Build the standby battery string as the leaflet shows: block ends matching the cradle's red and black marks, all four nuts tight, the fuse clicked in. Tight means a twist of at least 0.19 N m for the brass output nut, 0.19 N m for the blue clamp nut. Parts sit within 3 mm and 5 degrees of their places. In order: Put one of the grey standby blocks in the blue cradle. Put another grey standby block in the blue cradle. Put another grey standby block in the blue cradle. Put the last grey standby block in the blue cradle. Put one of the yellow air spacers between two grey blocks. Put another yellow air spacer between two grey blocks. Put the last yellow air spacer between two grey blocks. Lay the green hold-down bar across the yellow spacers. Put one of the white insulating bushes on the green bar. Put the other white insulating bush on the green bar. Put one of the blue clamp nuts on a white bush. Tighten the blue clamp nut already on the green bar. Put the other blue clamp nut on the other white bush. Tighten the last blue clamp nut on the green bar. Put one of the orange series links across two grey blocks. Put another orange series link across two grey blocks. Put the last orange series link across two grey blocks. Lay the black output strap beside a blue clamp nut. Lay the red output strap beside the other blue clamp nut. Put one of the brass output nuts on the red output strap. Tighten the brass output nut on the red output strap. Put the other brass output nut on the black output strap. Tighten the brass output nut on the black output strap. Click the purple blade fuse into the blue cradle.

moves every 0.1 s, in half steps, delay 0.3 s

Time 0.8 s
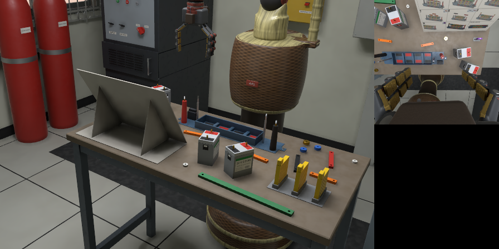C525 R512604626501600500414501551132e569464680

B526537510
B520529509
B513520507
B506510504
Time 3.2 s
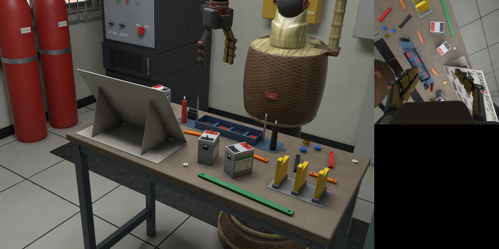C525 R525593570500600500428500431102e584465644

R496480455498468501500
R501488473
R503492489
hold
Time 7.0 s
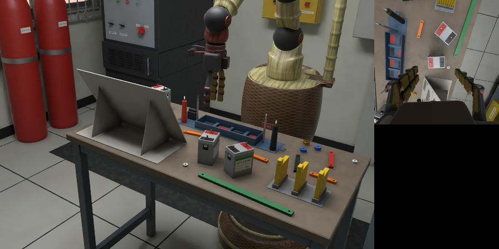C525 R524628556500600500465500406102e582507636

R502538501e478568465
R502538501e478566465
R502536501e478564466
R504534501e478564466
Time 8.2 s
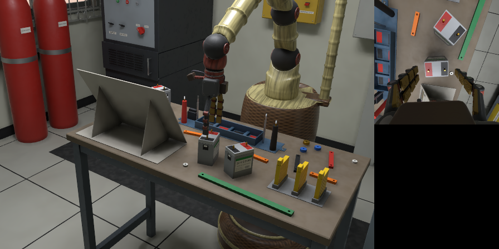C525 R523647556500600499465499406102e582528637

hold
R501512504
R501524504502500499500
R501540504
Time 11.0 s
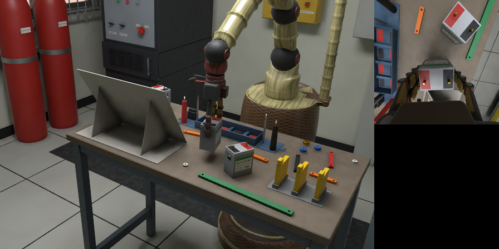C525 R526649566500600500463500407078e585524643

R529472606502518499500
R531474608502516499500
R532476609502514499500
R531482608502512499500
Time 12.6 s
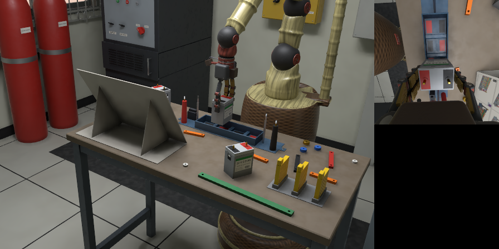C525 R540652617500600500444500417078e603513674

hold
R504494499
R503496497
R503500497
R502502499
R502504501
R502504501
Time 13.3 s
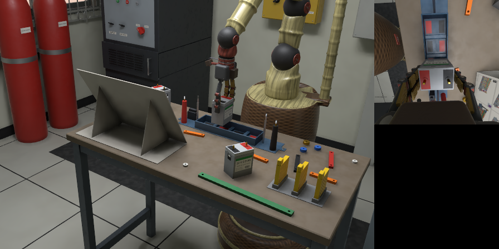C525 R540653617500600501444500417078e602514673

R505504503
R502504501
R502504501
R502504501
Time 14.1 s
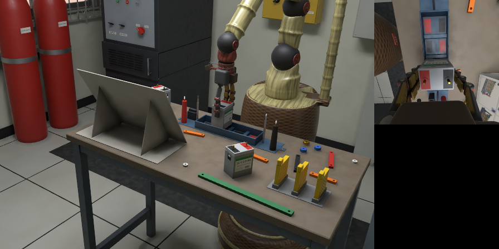C525 R540658617500600501444501417078e600515671

R502502501
R502504501
R502504501
R502504501
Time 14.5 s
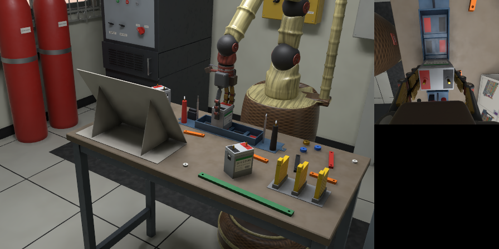C525 R540660617500600501444501417078e599516670

R502506501
R502504501
R502500501
R502500501
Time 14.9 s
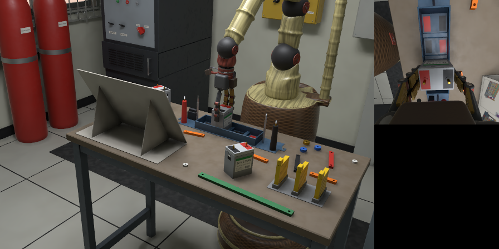C525 R540663617500600501444500417078e597516669

hold
hold
R504502501500500500512
R504500501
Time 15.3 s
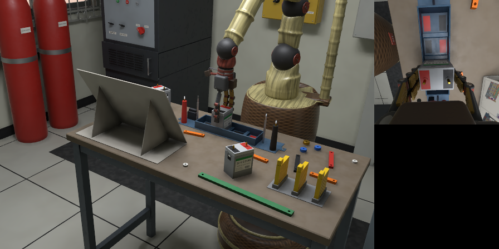C525 R540663617500600501444501417078e597516668

hold
hold
hold
hold
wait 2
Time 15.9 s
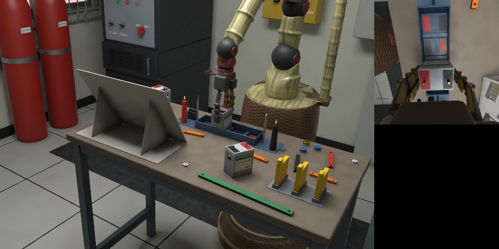C525 R540663617500600501444501417088e597517668

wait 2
R502486501
R501470502500500500512
R499444504
R491424506501504502500
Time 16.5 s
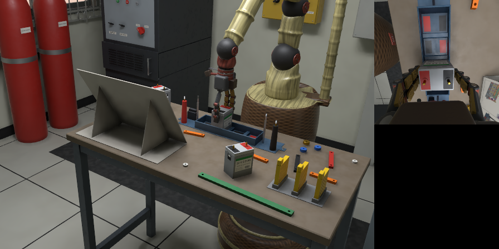C525 R540663617500600501444501417090e597516669

R462416519501516502500
R433426535500532500500
R409450545500550500500
R397470549500566500500
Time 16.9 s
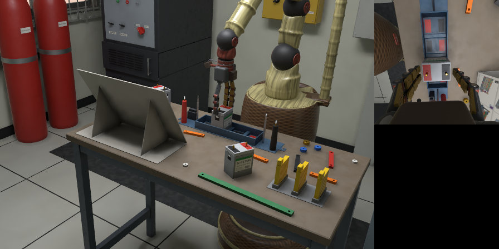C525 R538650618500600500442500419095e603513675

R393480550500578500500
R394482552501584502500
R394484554502586501500
R394484554503584503500
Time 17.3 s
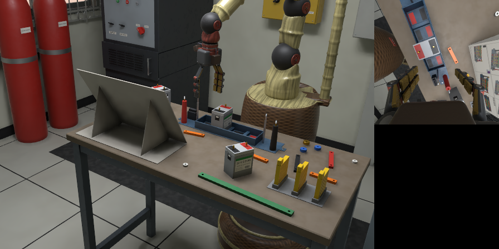C525 R518640627501600500414500449102e596513675

R392486554503578503500
R394490554501568502500
R400508550501550502500
R411528545501532504500
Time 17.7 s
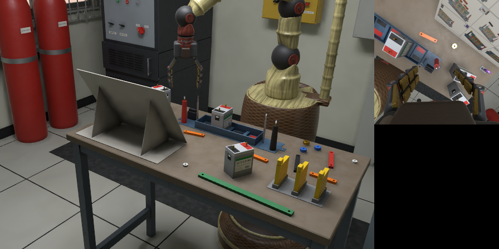C525 R494636638501600500400501509102e582516674

R440548531501516504500
R470556519
R492548508
R501530504501500502500
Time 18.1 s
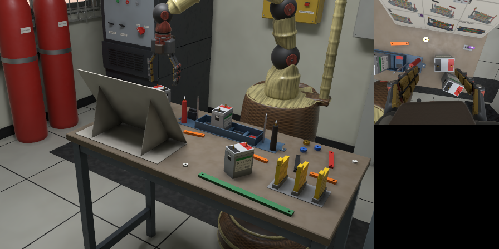C525 R473639648501600500409501541102e567523675

R504512501
hold
hold
hold
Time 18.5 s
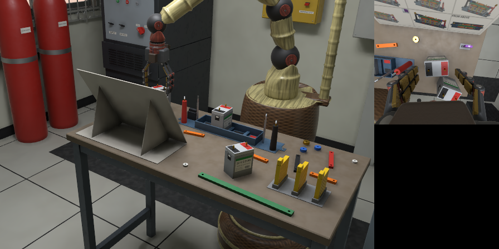C525 R471648649500600500409500542102e563525674

hold
R503510503
R503522503
R503538503
R503548503500498500500
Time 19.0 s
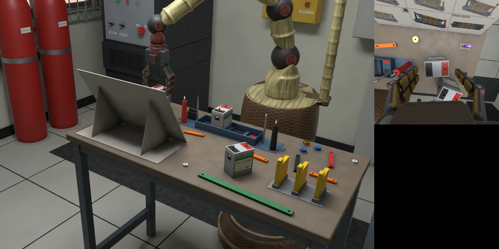C525 R471648649500600500409500542102e563526674

R502552501
R502548501499500502462
R504536501
R505522503
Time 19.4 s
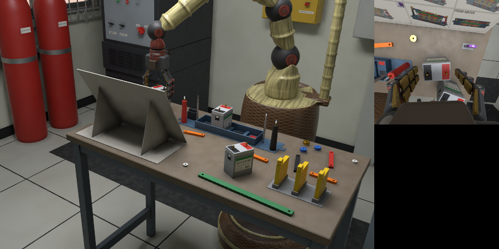C525 R471657650501600500409500541102e559529673

R502508501
hold
hold
hold
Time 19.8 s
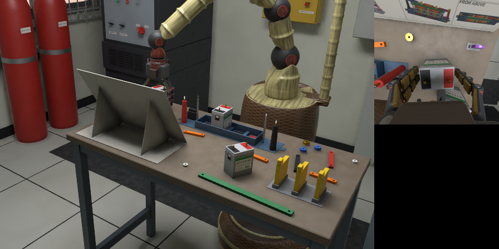C525 R471664650500600500409500542093e557531673

hold
hold
hold
hold
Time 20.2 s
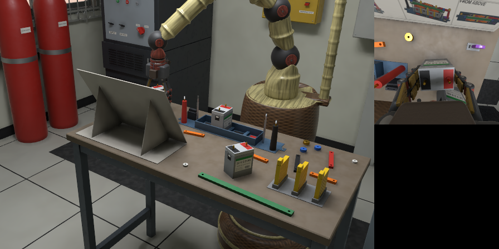C525 R471664649499600500409499542078e557531673

hold
R502490501
R502480501
R502466501
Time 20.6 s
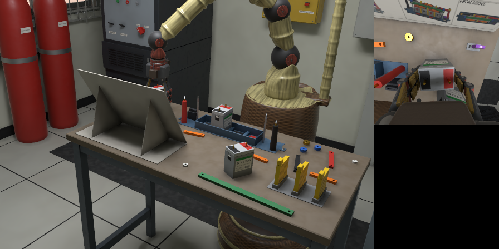C525 R471664649499600500409499542078e557531673

R502450501
R506422500
R510402499500498500500
R519390495502492499500
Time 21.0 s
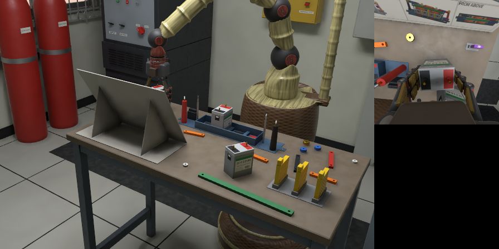C525 R471660649500600500409500542078e559529673

R528390490502486499500
R543394484500476500500
R559402480500464500500
R574420474500446500500
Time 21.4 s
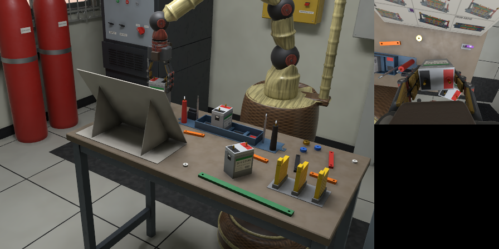C525 R474639648500600501407500536078e570521675

R579434470499432498500
R581454470501426498500
R577468471499424498500
R579478470499422498500
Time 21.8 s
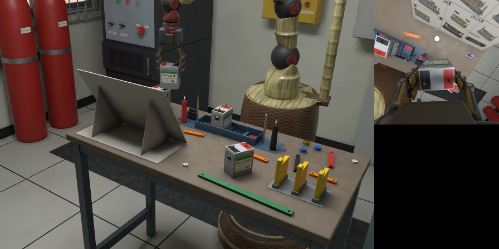C525 R489622642500600500400500499078e586514677

R581480470499424498500
R591484467501426498500
R594492464500432500500
R587518468500452500500
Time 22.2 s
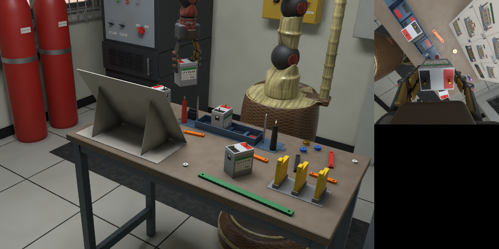C525 R505618635500600500417500444078e599511679

R572550474499476498500
R541582485499490496500
R513596494
R502592501
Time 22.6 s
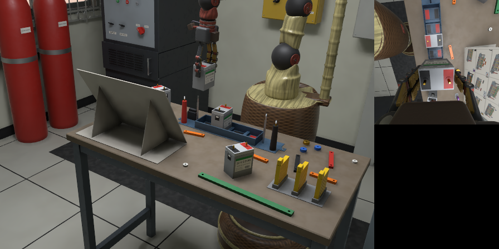C525 R524623628499600501443500418078e609510682

R503578503
R505554503
R505536503
R502520501
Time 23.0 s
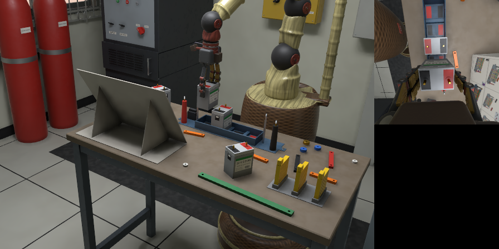C525 R525644627501600500444501417078e601513676

R502514501
R501504502
R502500501
R502496501
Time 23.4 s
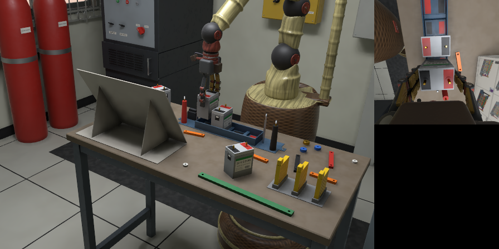C525 R525651627500600500444500417078e597514674

hold
hold
hold
hold
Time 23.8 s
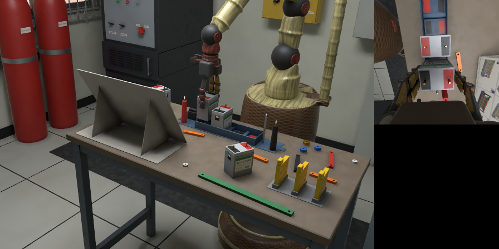C525 R525652627500600500444500417078e597515674

R502494501
R503496503497500503500
R503500503
R505502503
R504504501
R502504501
R502504501
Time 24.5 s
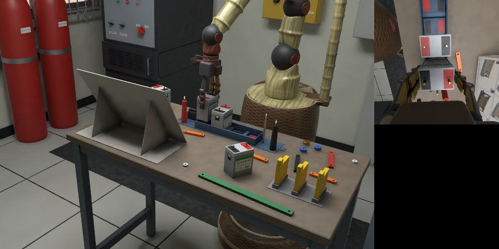C525 R525654627499600499444499417078e597515674

R502502501
R502502501
R502504501
R503506503
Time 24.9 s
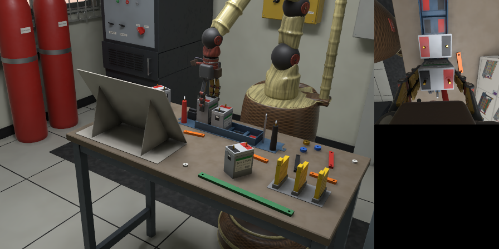C525 R525656627499600499444499417078e595516673

R503504503
R502504501
R504504501
R504504501
